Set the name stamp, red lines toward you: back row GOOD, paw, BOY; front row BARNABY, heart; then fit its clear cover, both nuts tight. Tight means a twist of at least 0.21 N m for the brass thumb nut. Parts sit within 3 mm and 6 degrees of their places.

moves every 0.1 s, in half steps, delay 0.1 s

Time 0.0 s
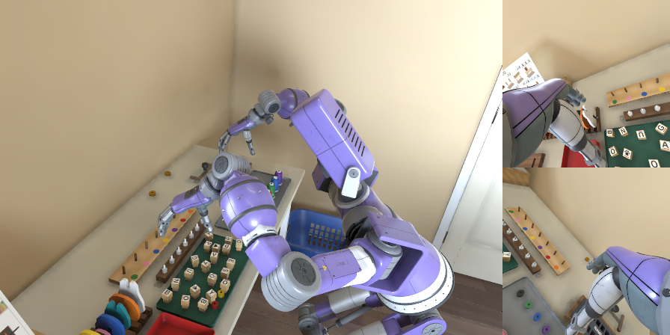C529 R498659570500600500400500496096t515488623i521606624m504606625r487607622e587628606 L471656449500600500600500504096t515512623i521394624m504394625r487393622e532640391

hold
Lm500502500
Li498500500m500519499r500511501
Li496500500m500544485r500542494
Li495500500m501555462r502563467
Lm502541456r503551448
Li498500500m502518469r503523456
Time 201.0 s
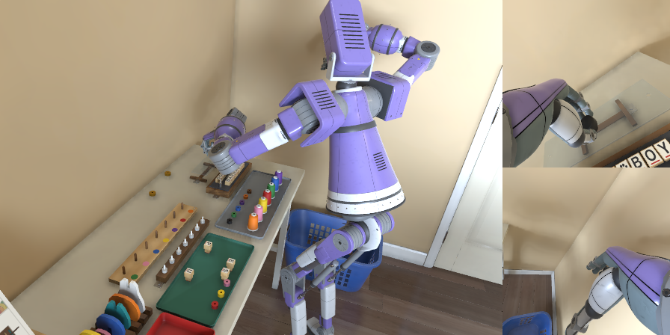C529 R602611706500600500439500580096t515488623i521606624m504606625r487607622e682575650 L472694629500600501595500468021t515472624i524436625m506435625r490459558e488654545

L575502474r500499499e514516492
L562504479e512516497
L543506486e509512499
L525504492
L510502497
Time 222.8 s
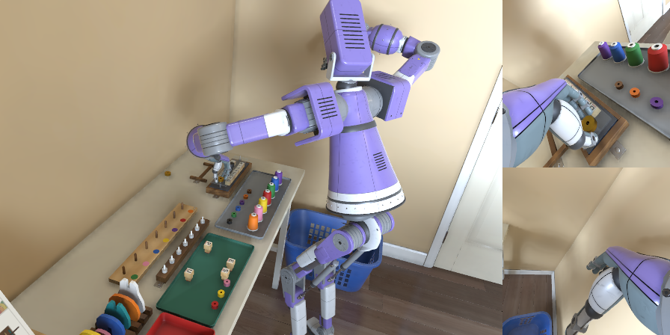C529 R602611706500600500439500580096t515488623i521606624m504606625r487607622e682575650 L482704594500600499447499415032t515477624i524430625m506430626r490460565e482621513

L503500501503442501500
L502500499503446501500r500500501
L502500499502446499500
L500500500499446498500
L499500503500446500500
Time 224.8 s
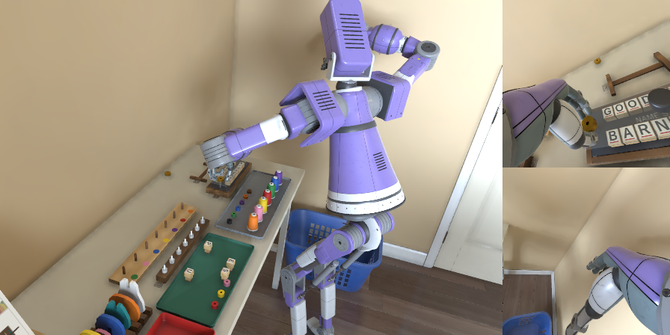C529 R602611706500600500439500580096t515488623i521606624m504606625r487607622e682575650 L482704594500600500600500497032t515477624i524429625m507430626r490460566e483638524

L500500500500508500500
L500500500500512500500t500495500i500505500m500506500
L500500500500516500500t500495500i500505500
L500500500500524500500t499500500i500505500m500501499
L500500500500538500500t500499499i499501500m500502499
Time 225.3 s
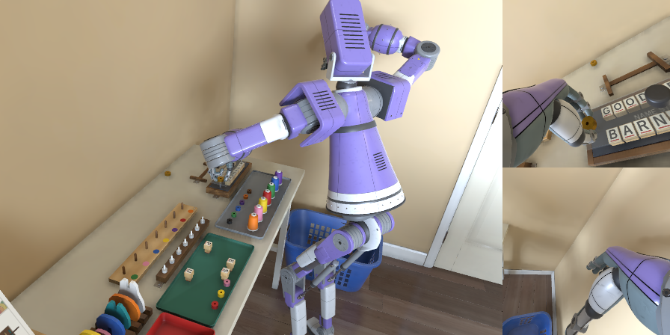C529 R602611706500600500439500580096t515488623i521606624m504606625r487607622e682575650 L482704594500600500599500489022t515473625i524435626m507435626r490460566e483637522

L500500500500568500500t500491498i499503499m499505498r500499499
L500500500500594500500t501484496i499506498m499508498r500500497
L501500497500608500500t501479494i499509497m499510496
L499500498500608500500r500500497
L499500498501590497500i498509497m500510496r500500497
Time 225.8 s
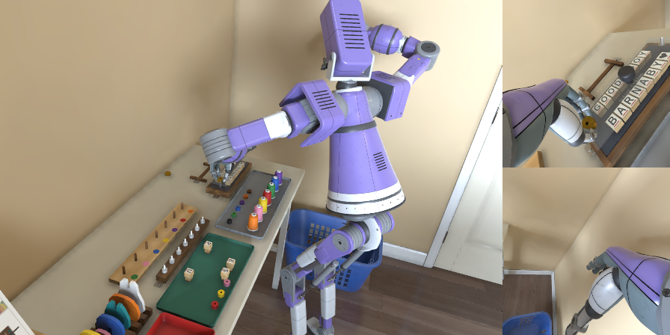C529 R602611706500600500439500580096t515488623i521606624m504606625r487607622e682575650 L482704594500600499572500431020t516471624i524436625m506436626r490460564e484625510

L500500500501574497500r500500497
L500500500502562499500i498510497r500500497
L500500500502558499500
L499500498500558500500t500481494r500499497
L499500498500554500500
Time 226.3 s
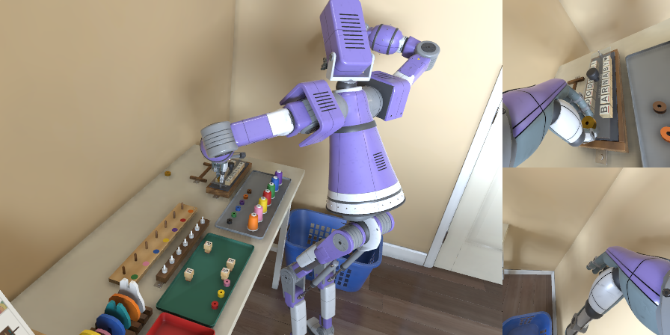C529 R602611706500600500439500580096t515488623i521606624m504606625r487607622e682575650 L482704594500600500514500401019t516471624i524436625m506436625r490460559e485618506

L500500500500554500500
L500500500500558500500r500499499
L498500501500568500500
L500500500500578500500t499483495i499509497m500509497r500499499e484518540
L500500500500590500500t499481494i499510497m500510497r500499499
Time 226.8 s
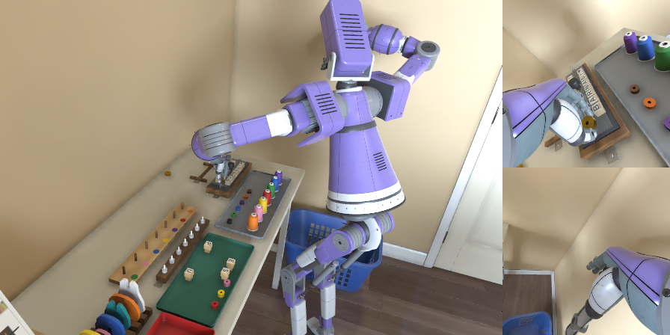C529 R602611706500600500439500580096t515488623i521606624m504606625r487607622e682575650 L482704594500600500463500407019t516471624i524436625m506436625r490458557e484621510

L500500500500600500500r500499499
L501500502500608500500m500510496
L501500502500612500500i498509497
L501500502498610501500e487526592
L501500502498612501500
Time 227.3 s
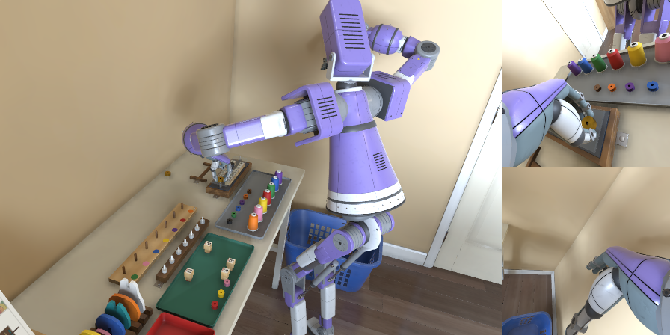C529 R602611706500600500439500580096t515488623i521606624m504606625r487607622e682575650 L482704594500600501405500469019t515471624i525437625m506436626r490457556e479629526

L501500502498598501500
L501500502498578501500
L501500502497552502500
hold
hold
